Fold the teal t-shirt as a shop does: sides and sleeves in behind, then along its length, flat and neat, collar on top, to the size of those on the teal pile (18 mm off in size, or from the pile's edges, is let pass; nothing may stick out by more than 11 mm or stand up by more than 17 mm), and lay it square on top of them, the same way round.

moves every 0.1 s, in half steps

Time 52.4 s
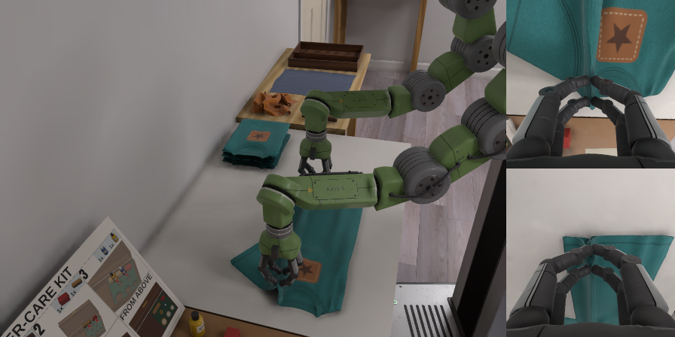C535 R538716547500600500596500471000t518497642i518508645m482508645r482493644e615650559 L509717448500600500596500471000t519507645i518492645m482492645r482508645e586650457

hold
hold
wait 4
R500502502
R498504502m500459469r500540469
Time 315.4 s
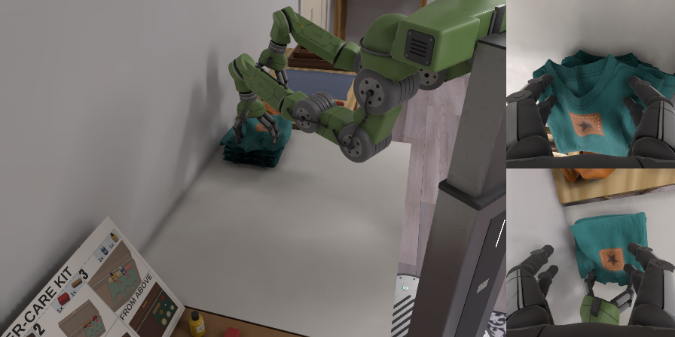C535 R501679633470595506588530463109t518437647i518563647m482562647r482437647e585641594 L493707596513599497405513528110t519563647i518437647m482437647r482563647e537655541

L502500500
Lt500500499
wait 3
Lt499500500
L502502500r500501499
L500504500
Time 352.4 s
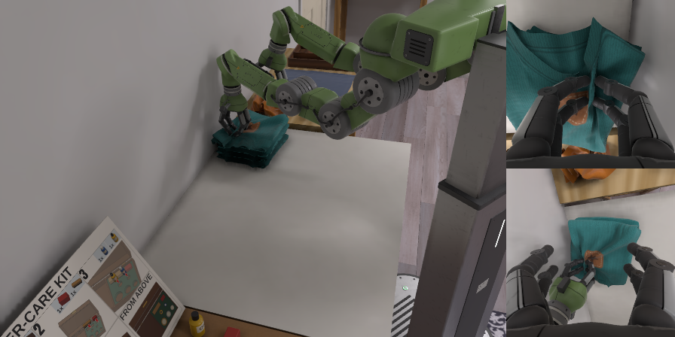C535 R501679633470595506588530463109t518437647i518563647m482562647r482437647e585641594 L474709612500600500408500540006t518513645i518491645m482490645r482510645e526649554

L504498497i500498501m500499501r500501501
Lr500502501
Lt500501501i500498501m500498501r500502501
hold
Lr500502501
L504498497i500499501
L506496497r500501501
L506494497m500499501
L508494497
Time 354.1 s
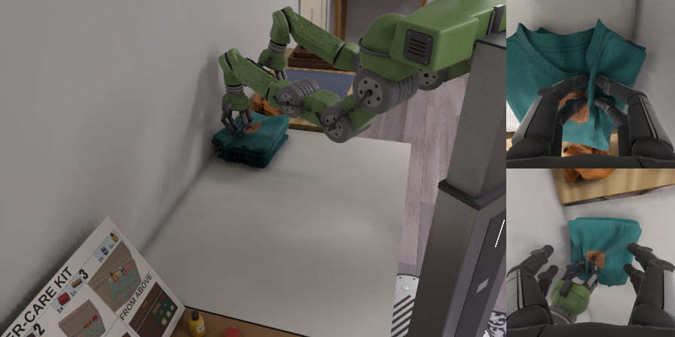C535 R500679633470595506588530463109t518437647i518563647m482562647r482437647e585641594 L476708611500600500408500540009t518514646i518489646m482488646r482512646e528650553

hold
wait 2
Lt500501500i500498500m500499500r500501500
Lt500507501i500491501m500492501r500508501
Lt500514501i500484501m500485501r500515501
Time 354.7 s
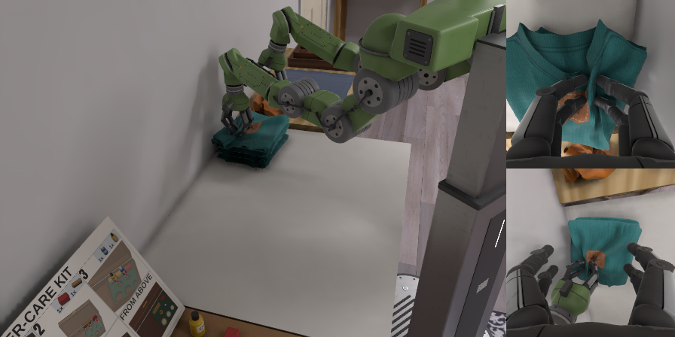C535 R500679633470595506588530463109t518437647i518563647m482562647r482437647e585641594 L476708611500600500408500540017t518518647i518485647m482484647r482516647e528650553

Lt500515500i500483500m500483500r500517500
Lr500512500
hold
Li500497500
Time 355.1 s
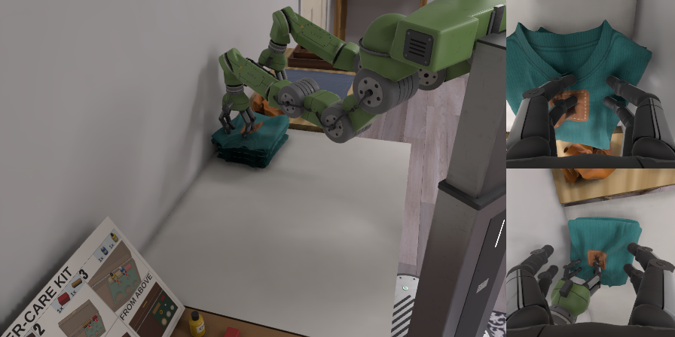C535 R500679633470595506588530463109t518437647i518563647m482562647r482437647e585641594 L476708611500600500408500540044t518530646i518470646m482470646r482530647e528650553

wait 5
Lm500498500
hold
Lm500498501
hold
hold
Lm500501500
hold
hold
L504494497t500503500i500497500m500498500r500503500
L504490497
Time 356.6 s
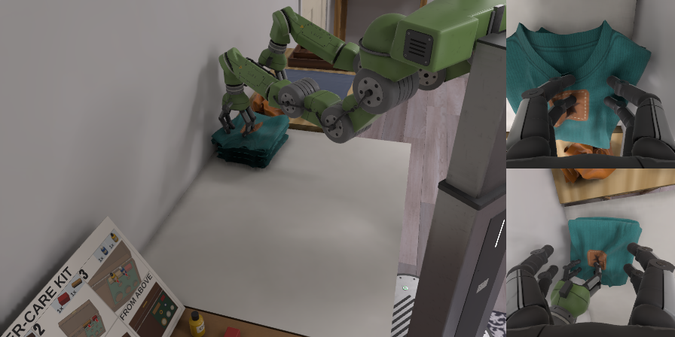C535 R500679633470595506588530463109t518437647i518563647m482562647r482437647e585641594 L476707611500600500408500540047t518532646i518469647m482469647r482531647e528650553

L504486499t500505500i500494500m500495500r500506500
L504484499t500502500i500497500m500497500r500503500
L506482499t500506500i500494500m500494500r500506500
L506482497t500502500i500498500m500497500r500503500
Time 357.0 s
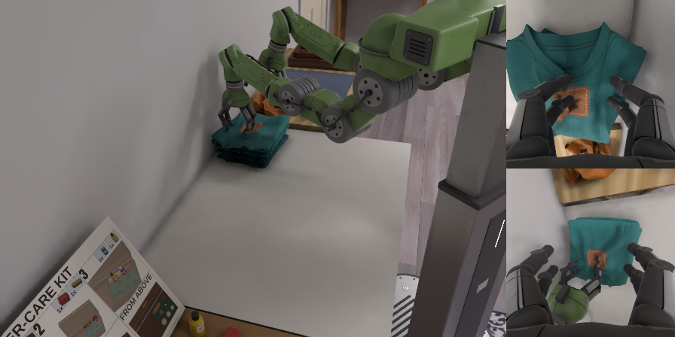C535 R500679633470595506588530463109t518437647i518563647m482562647r482437647e585641594 L477704611500600500408500540057t518537646i518464647m482464647r482536647e528648553

L506480497t500507500i500493500m500493500r500507500
L506478497t500502500i500497500m500497500r500503500
L507474495501502504500t500507500i500493500m500493500r500507500
L510472488503502506500t500502500i500498500m500497500r500502500
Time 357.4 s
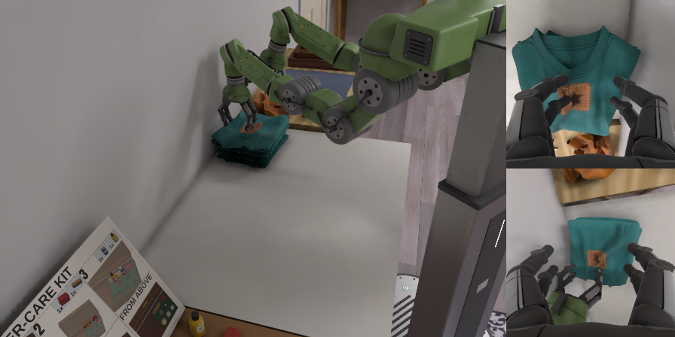C535 R500679633470595506588530463109t518437647i518563647m482562647r482437647e585641594 L477700610498600501409498541067t518542646i518459647m482459647r482541647e529647552

L515470478503500506500t500507500i500493500m500493500r500507500
L518468471503500506500t500502500i500497500m500498500r500502500
L517468467503500508500t500507500i500492500m500493500r500508500
L517472467501500506500t500502500i500497500m500497500r500503500
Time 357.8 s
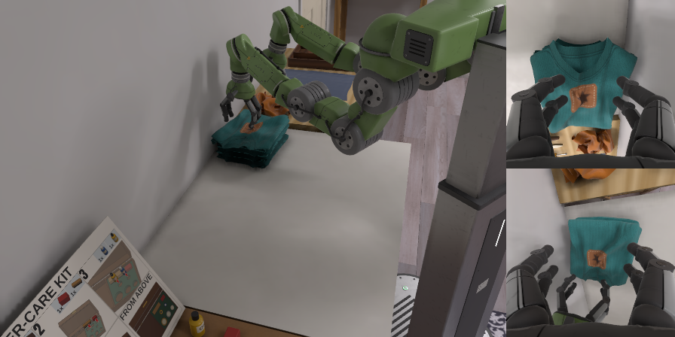C535 R501679633470595506588530463109t518437647i518563647m482562647r482437647e585641594 L480693604493600503409492540079t518547647i518453647m482453647r482547647e534649546

L518476471501500506500t500507500i500493500m500492500r500508500
L516480475503500506500t500502500i500498500m500497500r500502500
L515482479503500504500t500507500i500493500m500493500r500507500
L511482480501500504500t500502500i500498500m500498500r500502500
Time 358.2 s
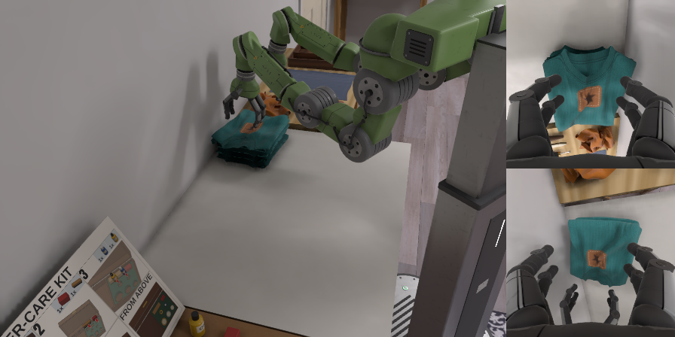C535 R501679633470595506588530463109t518437647i518563647m482562647r482437647e585641594 L483689599489599506409488540089t518553647i518448647m482447647r482552647e538651541

L511484482501500504500t500507500i500493500m500493500r500507500
L512488484501500504500t500501500i500499500m500499500r500501500
L510490488501500504500t500506500i500494500m500494500r500506500
L509492491501500504500t500507500i500493500m500493500r500507500
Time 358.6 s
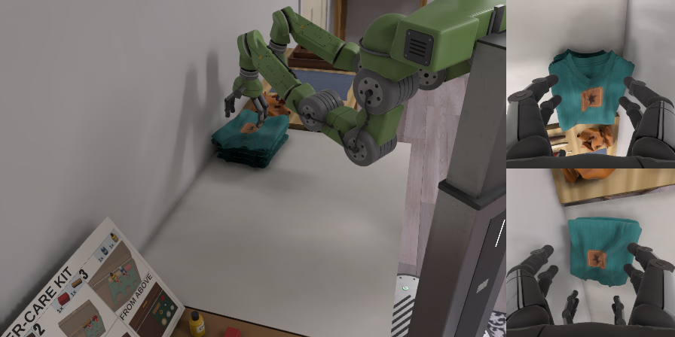C535 R501679633470595506588530463109t518437647i518563647m482562647r482437647e585641594 L484686596486599506410484540099t518558647i518443647m482443647r482557647e541652538

hold
L504498497
hold
hold
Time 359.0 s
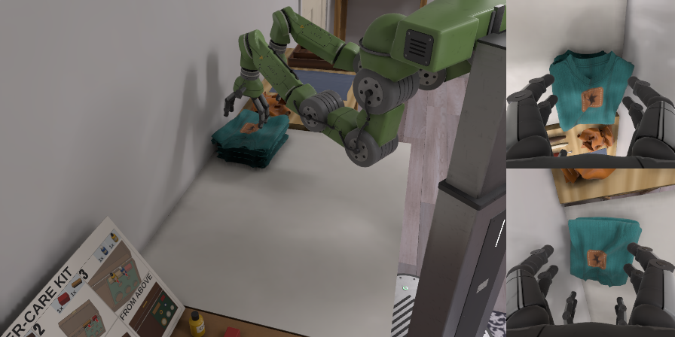C535 R500679633470595506588530463109t518437647i518563647m482562647r482437647e585641594 L485686596485599506410484540109t518563647i518438647m482438647r482562647e542653537

L503504504
L503510506
L503512510m500499499
L504514512
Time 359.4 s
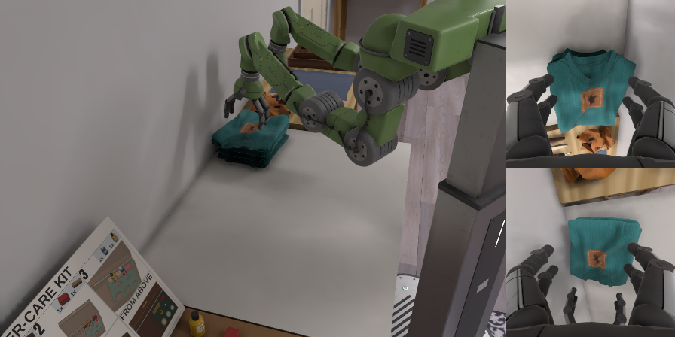C535 R501679633470595506588530463109t518437647i518563647m482562647r482437647e585641594 L485689597485599506410484540109t518563647i518438647m482437647r482562647e541653538

L504518512
L502520512
L502520512
L502518514
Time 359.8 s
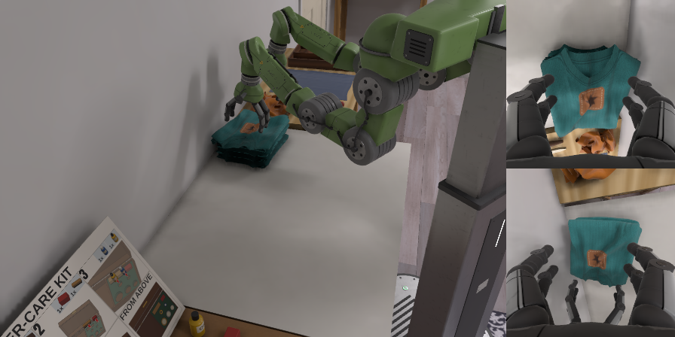C535 R500679633470595506588530463109t518437647i518563647m482562647r482437647e585641594 L485694600486599506410484540109t518563647i518438647m482437646r482562647e541655540

L502518514
L504520514
L504518512
L503516510
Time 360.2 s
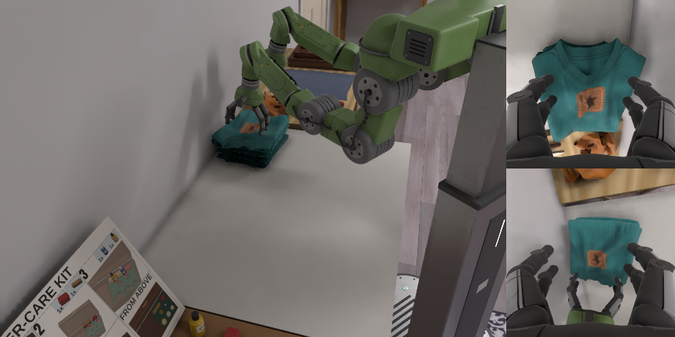C535 R500679633470595506588530463109t518437647i518563647m482562647r482437647e585641594 L484698603485599506410484540109t518563647i518438647m482437646r482562647e541657541

L503514510
L501510508500498500500
L503506504
L502500500502500500500
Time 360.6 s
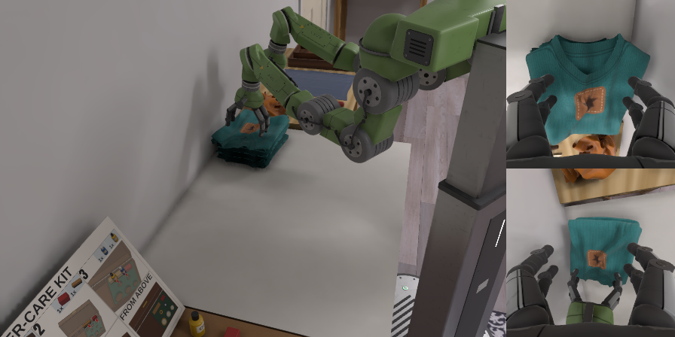C535 R500679633470595506588530463109t518437647i518563647m482562647r482437647e585641594 L484701605486599506409485539109t518563647i518438647m482437646r482562647e540658543

hold
hold
L504498499
L504502499
L504506499498500500500
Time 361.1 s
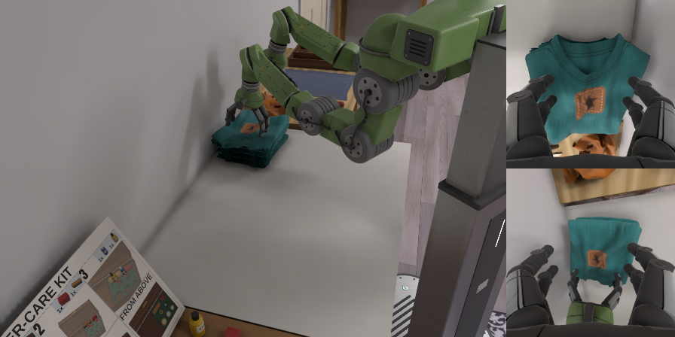C535 R501679633470595506588530463109t518437647i518563647m482562647r482437647e585641594 L484701605486599507410484540109t518563647i518438647m482437646r482562647e540658542

L504508499
L504508499
L504508499
L504508499
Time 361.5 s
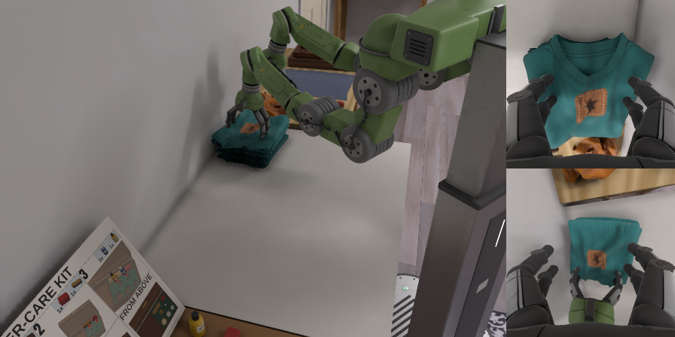C535 R500679633470595506588530463109t518437647i518563647m482562647r482437647e585641594 L485703605486599506410485540109t518563647i518438647m482437646r482562647e541659542

L502508498
L502506498
L502506500
L504508499
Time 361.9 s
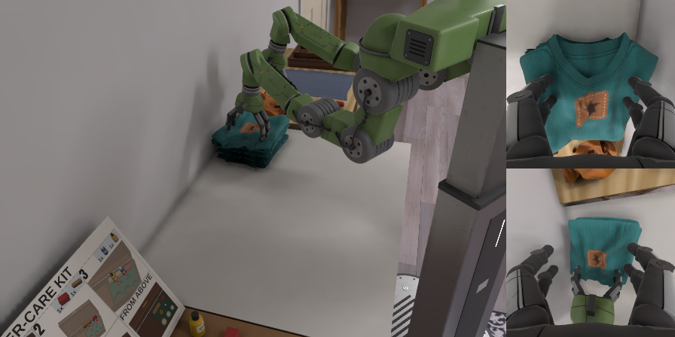C535 R501679633470595506588530463109t518437647i518563647m482562647r482437647e585641594 L484705605486599506409485540109t518563647i518438647m482437646r482562647e541660542

L504508499
L504508499
L502508500
L502508498
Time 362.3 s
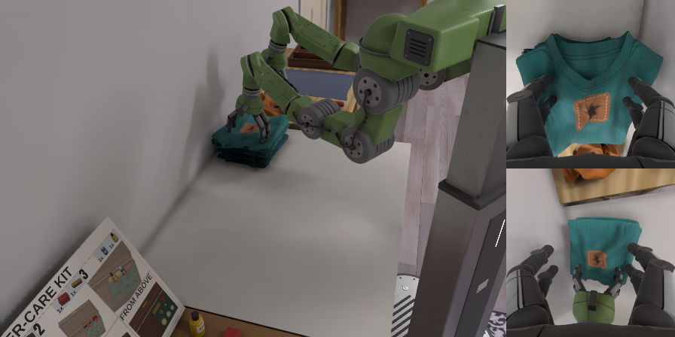C535 R501679633470595506588530463109t518437647i518563647m482562647r482437647e585641594 L485707605486599506410485540110t518563647i518438647m482437646r482562647e541661542

L502508498
L502498500i500499500
Lm500501501
hold
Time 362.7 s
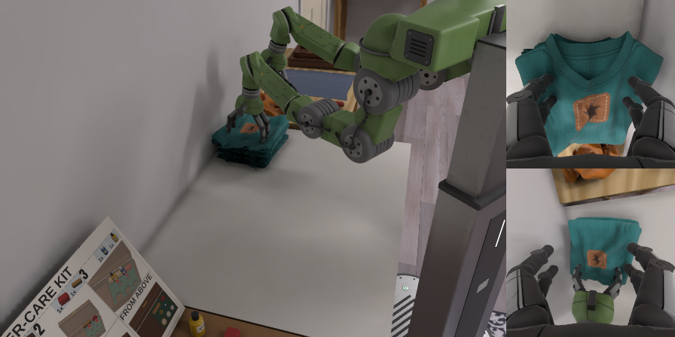C535 R501679633470595506588530463109t518437647i518563647m482562647r482437647e585641594 L484707605486599506409485540110t518563647i518437647m482437646r482562647e541661542

hold
Li500500499m500501500
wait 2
L504500497m500501500
L504502497i500499500
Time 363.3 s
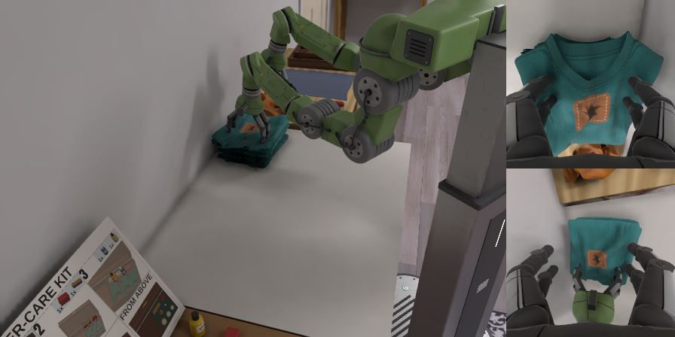C535 R501679633470595506588530463109t518437647i518563647m482562647r482437647e585641594 L485707605486599506409485540110t518563647i518437646m482437647r482562647e541661542

hold
L504502499
Li500499501
L506502497
hold
L506502497
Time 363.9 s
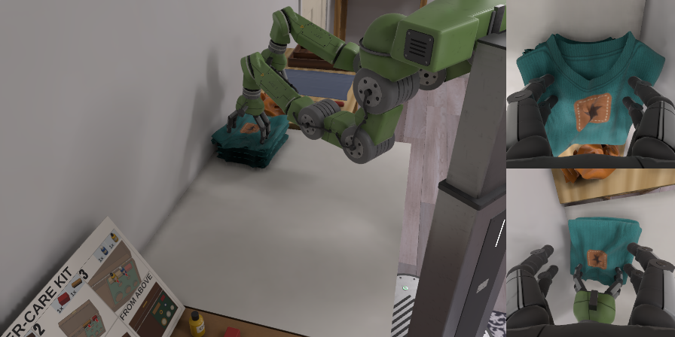C535 R501679633470595506588530463109t518437647i518563647m482562647r482437647e585641594 L485707605486599506409485540109t518563647i518438647m482438647r482562647e541661542

L506502497m500499500
L508502497i500497499
L508504497m500498500
L508504497m500497500
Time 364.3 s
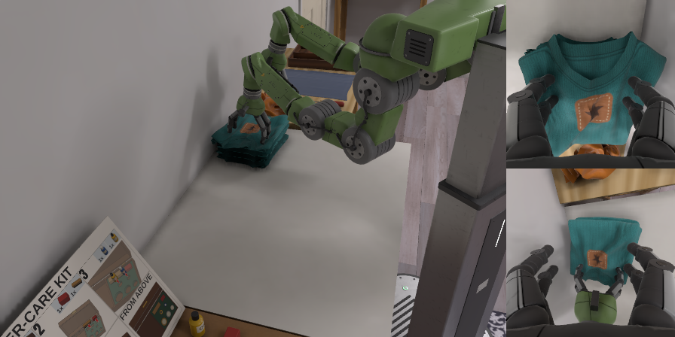C535 R501679633470595506588530463109t518437647i518563647m482562647r482437647e585641594 L486707604486599506409485540108t518563647i518439647m482439647r482562647e542662541

L510502497i500496499
L510504497i500496499
L510504497i500496499m500496499
L510502497i500496499
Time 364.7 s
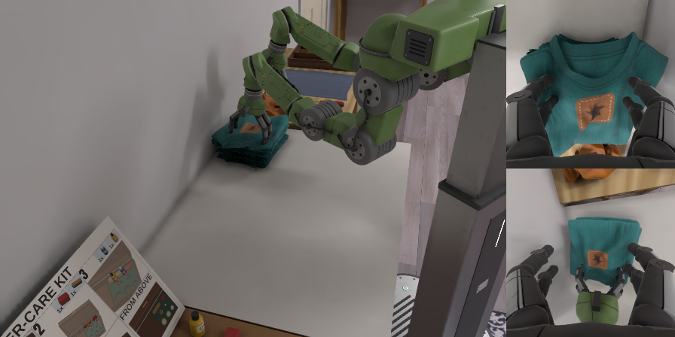C535 R501679633470595506588530463109t518437647i518563647m482562647r482437647e585641594 L487707604486599506409485540109t518563647i518438647m482439647r482562647e542662541

L510504497i500496499m500495499
L510504497m500495499
Lm500495499
Lm500494499
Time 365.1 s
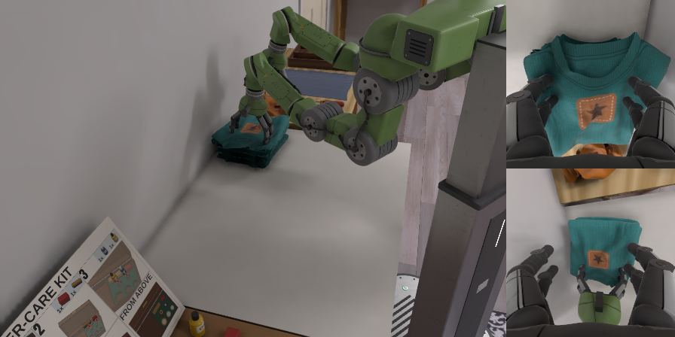C535 R501679633470595506588530463109t518437647i518563647m482562647r482437647e585641594 L487707603486599506409485540110t518563647i518437646m482437647r482562647e543662540

hold
hold
hold
Li500497500
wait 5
Lm500495498
Li500498500
Lm500495498
hold
Li500498499
hold
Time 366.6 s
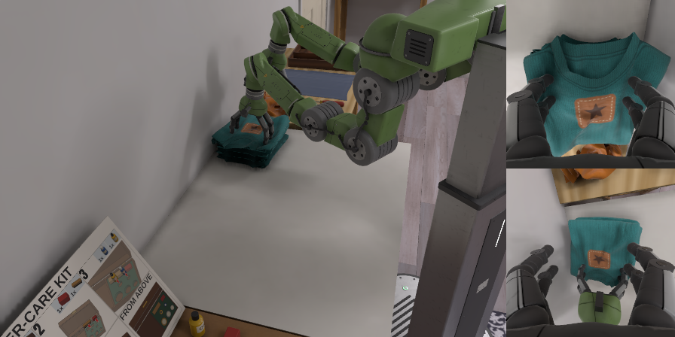C535 R501679633470595506588530463109t518437647i518563647m482562647r482437647e585641594 L488707603486599506409485540110t518563647i518437647m482434645r482562647e543662540

Lm500498500
Lm500499500
Lm500500501
L504500499
L504496499m500500501
L504494499
L504492499m500501500
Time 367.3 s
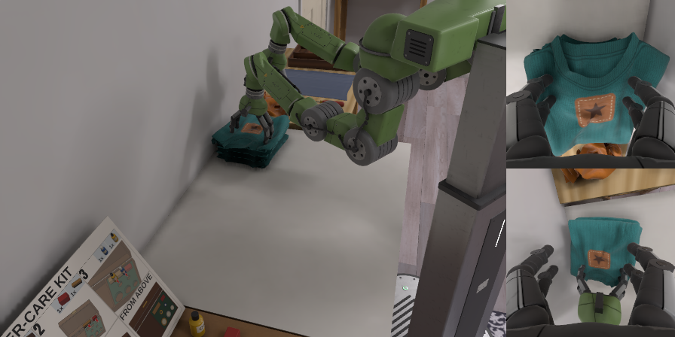C535 R501679633470595506588530463109t518437647i518563647m482562647r482437647e585641594 L488707603486599506409485540111t518563647i518436646m482435647r482562647e543662540

L504490499i500499500
L504488497t500497500i500504500m500503500r500498499
L504486497t500495500i500506501m500505500r500496500
L502484500m500505500
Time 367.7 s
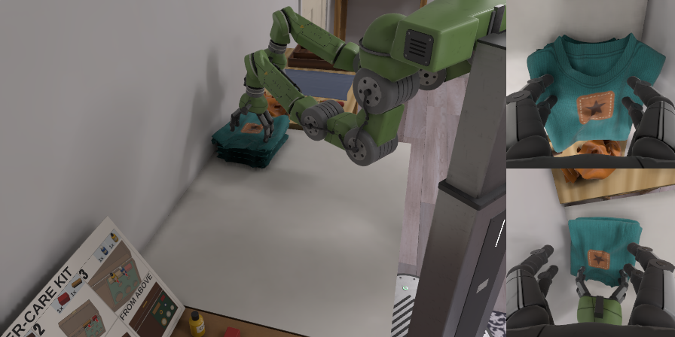C535 R501679633470595506588530463109t518437647i518563647m482562647r482437647e585641594 L488705603486599506409485540107t518561647i518438646m482438647r482560647e543661540

L502484500t500497500i500506500m500505500r500495500
L502484500500500502500t500495500m500505500
L504482497t500493500i500504500m500505500r500496500
L504480497502500502500t500496500i500505500m500505500r500495500
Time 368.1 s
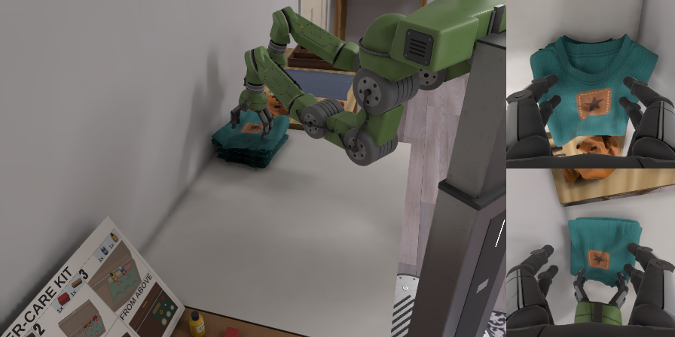C535 R500679633470595506588530463109t518437647i518563647m482562647r482437647e585641594 L488701603485599506410484540095t518555647i518444646m482444647r482556647e543660540

L504482497503500504500t500494500i500505500m500505500r500495500
L501480496t500497500i500505500m500505500r500495500
L501478496500500502500t500493500i500505500m500505500r500495500
L501478496500500502500t500493500i500505500m500505500r500495500
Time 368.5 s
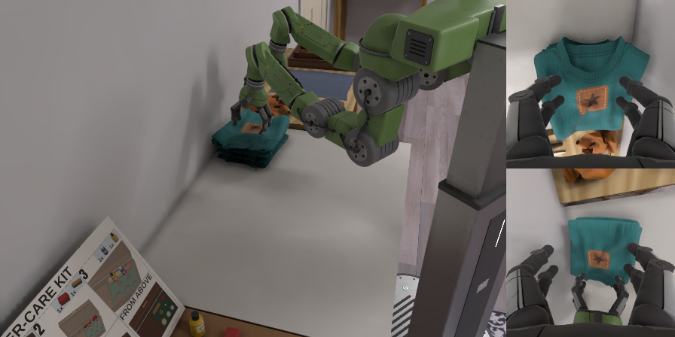C535 R501679633470595506588530463109t518437647i518563647m482562647r482437647e585641594 L488697603483598507410482539084t518549647i518450647m482450646r482550647e544659540

L501478496501500504500t500493500i500505500m500505500r500495500
L501480494t500494500i500505500m500505500r500495500
L501478494502502502500t500495500i500505500m500505500r500495500
L501476494502500502500t500494500i500508500m500508500r500493500
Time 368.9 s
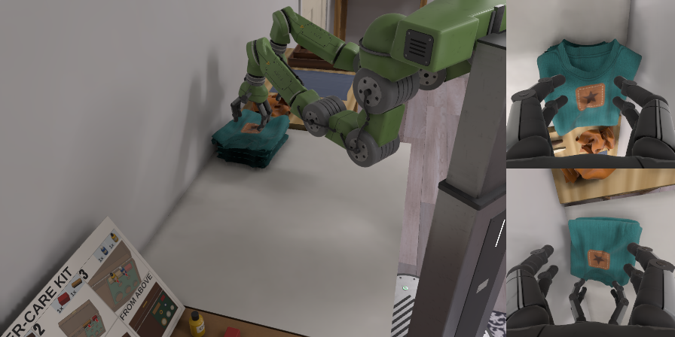C535 R501679633470595506588530463109t518437647i518563647m482562647r482437647e585641594 L487693602481598508411480540070t518541647i518455646m482455646r482544647e544657539

L501478492500500502500t500496500i500505500m500505500r500495500
L501478492501500504500t500495500i500507500m500507500r500493500
L499478494t500495500i500505500m500505500
L499478494500500502500t500495500i500508500m500508500r500492500
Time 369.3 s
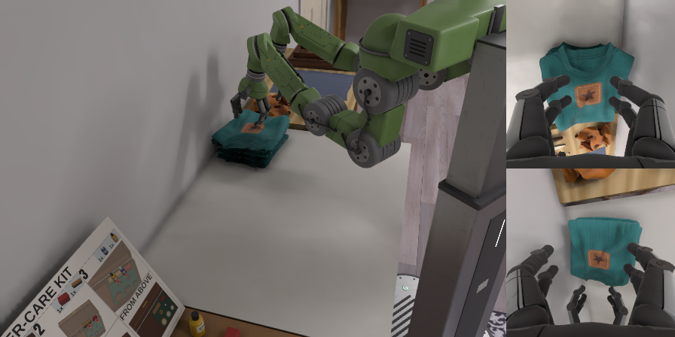C535 R501679633470595506588530463109t518437647i518563647m482562647r482437647e585641594 L487688600480597509411478539056t518535647i518463647m482462646r482537647e544656538

L501480494500500502500t500495500i500505500m500505500r500495500
L501482492500500502500t500495500i500505500m500505500r500495500
L501480492t500495500i500505500m500505500r500495500
L501482494502500502500t500495500i500505500m500505500r500495500
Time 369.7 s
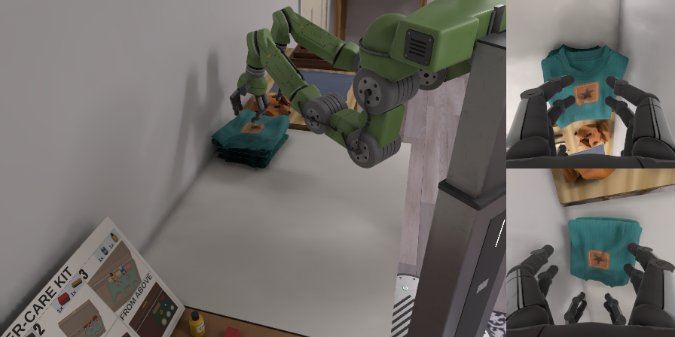C535 R501679633470595506588530463109t518437647i518563647m482562647r482437647e585641594 L486684599478597509411476539044t518529647i518469647m482468647r482532647e544654538

L501484496t500495500i500505500m500505500r500495500
L501486496500500502500t500496500i500505500m500505500r500495500
Lt500497500i500505500m500505500r500495500
Lt500497499i500505499m500504499r500495499
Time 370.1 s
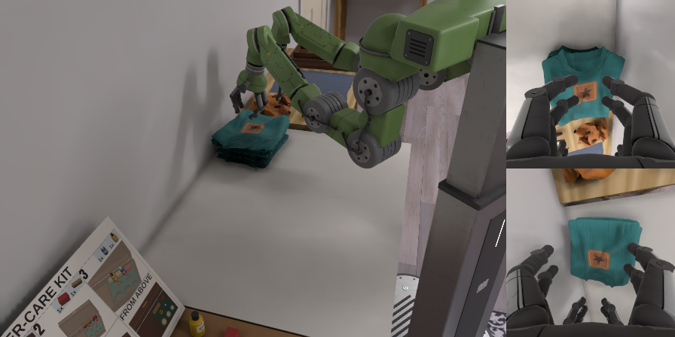C535 R501679633470595506588530463109t518437647i518563647m482562647r482437647e585641594 L486682598477597510411475539033t518524647i518474647m482474647r482526647e544654537

Lt500489497i500515496m500515496r500485496
Lt500497499i500504499m500504499r500496499
Rt500504500i500498500m500497500r500503500 Lt500503501i500498501m500499501r500502501
R508502497t500506501i500494501m500494501r500506501
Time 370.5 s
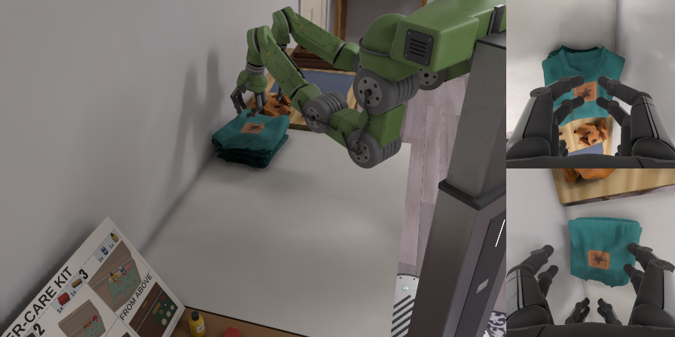C535 R501679633470595506588530463109t518438647i518562647m482562647r482437647e585641594 L486682598477597510411475539022t518519645i518481645m482481645r482519645e544654537

R513506494500500498500t500515501i500480502m500480502r500520502 Lt500504501
R515510494499500496500t500503500i500497500m500497500r500503500
R515510494499500496500i500499499m500498499r500502499
R515510494499500496500t500496499i500502498m500503498r500498498
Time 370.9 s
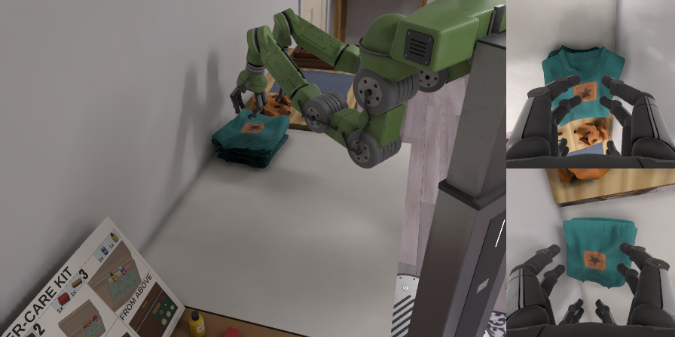C535 R503681632472596505588528462092t518445647i518554648m482553648r482447648e586644594 L486682598477597510411475539030t518523646i518477646m482478646r482523647e544654537

R517512493497500496500t500500499m500498499r500502499
R517512493497502494500t500505500i500497500m500496500r500504500
R517514493499502494500t500507500i500495500m500495500r500505500
R517514493499500494500i500495500m500495500r500505500
